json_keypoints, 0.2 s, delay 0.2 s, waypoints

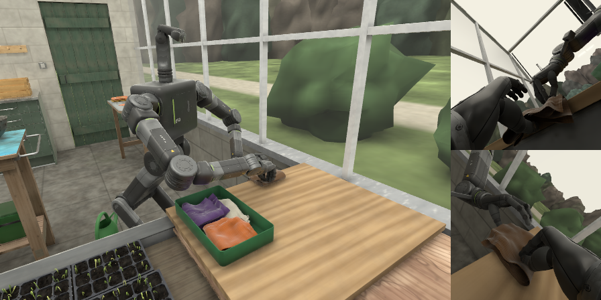R 447 91 790, 5 37 -93, 14 92 37, 0, tips 13 43 123, 21 48 125, 4 48 125, -13 47 122, -28 49 109. L 407 158 804, 83 -50 -27, -23 14 -96, 68, tips 15 -3 125, 21 -89 126, 4 -84 126, -13 -84 122, -28 -81 109. Base. Camera 772 -1008 1379, -40 84 -36, 91 42 -4
{"right": {"points": [441.3, 46.7, 901.4, 445.5, 82.0, 786.3, 448.3, 100.3, 793.8], "thumb": [13.4, 42.5, 123.4], "index": [21.3, 48.2, 124.9], "middle": [4.0, 47.7, 124.9], "ring": [-12.5, 46.8, 121.8], "little": [-27.7, 48.6, 109.4]}, "left": {"points": [307.9, 217.5, 836.4, 396.9, 163.9, 761.8, 417.1, 151.7, 847.0], "thumb": [15.2, -2.9, 124.9], "index": [20.7, -89.1, 125.8], "middle": [4.2, -83.6, 125.6], "ring": [-12.7, -83.6, 121.6], "little": [-27.8, -80.9, 109.1]}, "base": [0.0, 0.0, 0.000]}

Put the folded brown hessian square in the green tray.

{"right": {"points": [441.9, 46.2, 899.7, 446.0, 81.7, 784.8, 449.0, 100.0, 792.2], "thumb": [16.7, 57.3, 117.8], "index": [19.7, 38.5, 120.6], "middle": [4.6, 44.0, 122.8], "little": [-27.6, 49.5, 109.4]}, "left": {"points": [307.0, 218.3, 831.6, 397.0, 164.1, 761.4, 415.1, 153.2, 838.0], "thumb": [15.2, -5.5, 124.9], "index": [20.6, -84.3, 125.8], "middle": [4.2, -75.5, 125.6], "ring": [-12.7, -75.5, 121.7], "little": [-27.7, -71.8, 109.0]}, "base": [0.1, 0.0, 0.000]}
